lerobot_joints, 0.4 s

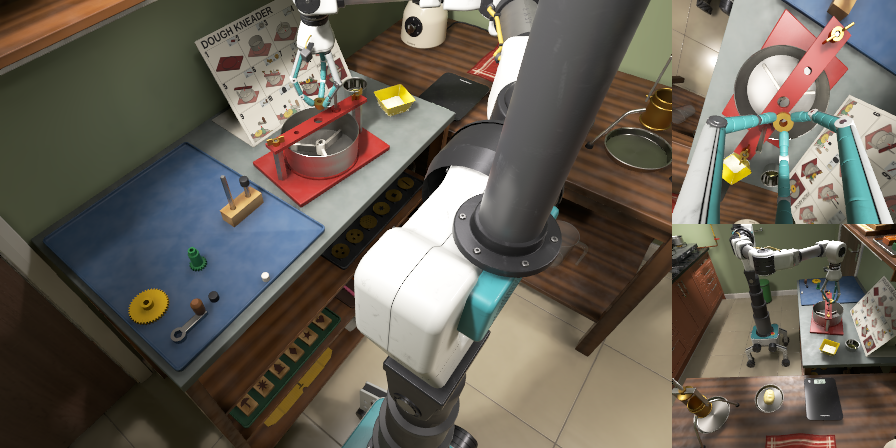R joints 94 65 -95 101 90 -86 39, 573 -414 1011, 4 1 -100, 100 -5 3, 24, tips 0 -19 198, 16 8 199, -16 9 198. Torso joints 423. Base. Camera -73 263 1677, 43 -47 -78, -77 -63 -5
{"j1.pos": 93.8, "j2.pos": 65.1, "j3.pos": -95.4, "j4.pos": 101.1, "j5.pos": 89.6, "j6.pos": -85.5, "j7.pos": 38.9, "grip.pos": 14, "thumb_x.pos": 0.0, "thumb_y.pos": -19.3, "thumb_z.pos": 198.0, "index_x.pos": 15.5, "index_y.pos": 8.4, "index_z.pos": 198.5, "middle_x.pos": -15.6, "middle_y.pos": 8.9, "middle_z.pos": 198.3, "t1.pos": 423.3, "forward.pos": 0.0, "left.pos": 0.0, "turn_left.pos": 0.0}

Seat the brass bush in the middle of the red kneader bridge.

{"j1.pos": 93.4, "j2.pos": 65.5, "j3.pos": -95.5, "j4.pos": 101.8, "j5.pos": 88.8, "j6.pos": -84.8, "j7.pos": 39.3, "grip.pos": 5, "thumb_x.pos": 0.0, "thumb_y.pos": 6.4, "thumb_z.pos": 188.7, "index_x.pos": -13.9, "index_y.pos": -13.0, "index_z.pos": 183.5, "middle_x.pos": 13.4, "middle_y.pos": -11.1, "middle_z.pos": 184.3, "t1.pos": 423.4, "forward.pos": 0.1, "left.pos": 0.0, "turn_left.pos": 0.0}
